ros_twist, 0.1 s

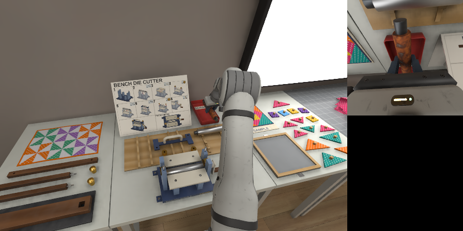R 745 -250 882, 35 1 -94, -2 100 0, 31. Base. Camera 9 132 1500, 75 -16 -64, -21 -98 0

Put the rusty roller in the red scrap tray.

twist: {linear: {x: 0.000, y: 0.000, z: 0.000}, angular: {x: 0.00, y: 0.00, z: 0.00}}
gripper: {position: 0.000}
cmd_vel: {linear: {x: 0.000, y: 0.000}, angular: {z: 0.00}}
